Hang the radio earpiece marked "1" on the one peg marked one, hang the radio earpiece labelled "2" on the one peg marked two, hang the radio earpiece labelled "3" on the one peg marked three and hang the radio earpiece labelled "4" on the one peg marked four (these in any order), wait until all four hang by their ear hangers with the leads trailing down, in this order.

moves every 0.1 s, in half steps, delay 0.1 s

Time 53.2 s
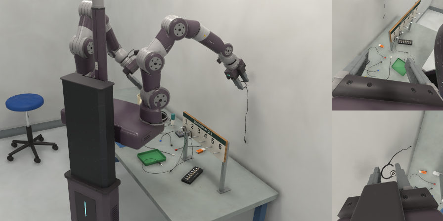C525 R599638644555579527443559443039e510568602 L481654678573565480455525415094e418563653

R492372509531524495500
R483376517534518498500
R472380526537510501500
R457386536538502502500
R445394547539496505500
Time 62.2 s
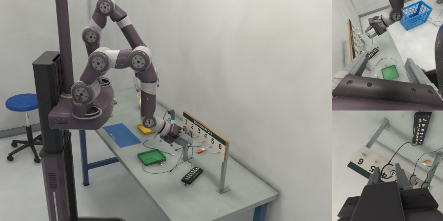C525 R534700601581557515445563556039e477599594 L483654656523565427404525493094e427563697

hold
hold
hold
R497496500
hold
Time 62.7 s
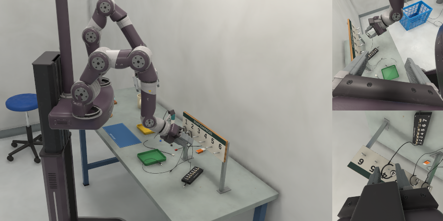C525 R534700601581557515445563556039e477599594 L483654656523565427404525493094e427563697

hold
hold
R510506507
R522514514
R532518524
R540516528
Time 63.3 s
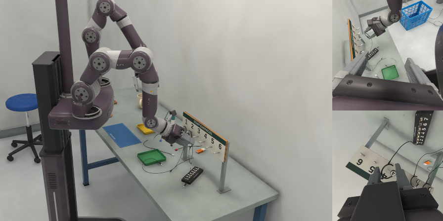C525 R537701602581557515445563556039e478601595 L483654656523565427404525493094e427563697

R538512526
R534506522
R527504518
R522502514
R515508511
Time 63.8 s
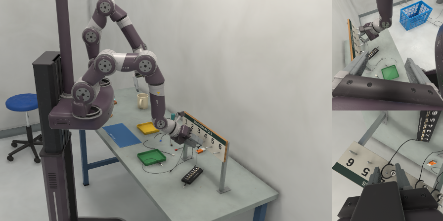C525 R547705608581557515445563556039e482606601 L483654656523565427404525493094e427563697

R509510505
R501510501
R500506500
hold
R497500500
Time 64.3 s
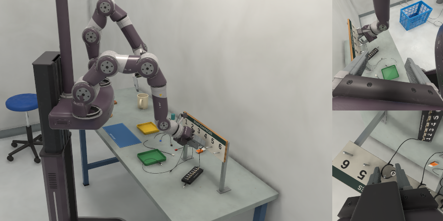C525 R550708610581557515445563556039e484609602 L483654656523565427404525493094e427563697

hold
hold
R497500500500498500514
R497500500500498500508
hold
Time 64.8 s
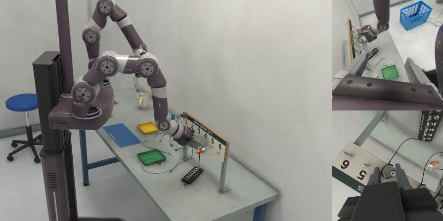C525 R550708610581557515445563555039e484609602 L483654656523565427404525493094e427563697

hold
R491496498
R480494490
R466490481
R453488474
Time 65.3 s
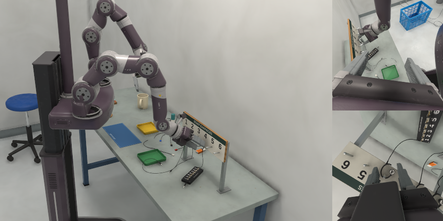C525 R548708609581557515445563555047e484608601 L484654657523565427404525493094e427563697

R449488470
R456490474
R469492483
R485496492
hold
